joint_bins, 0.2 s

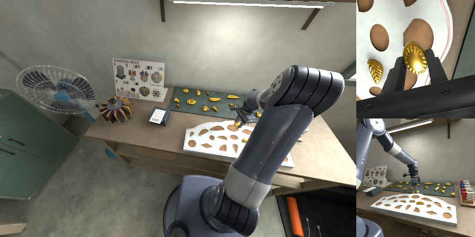R joints 15 42 84 0 54 54, 520 -124 89, 0 0 -100, 94 35 0, 33. Torso joints 538. Base. Camera 15 168 707, 60 12 -79, 19 -98 0

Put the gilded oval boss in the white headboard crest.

131 113 162 128 107 171 71 128 128 128 128
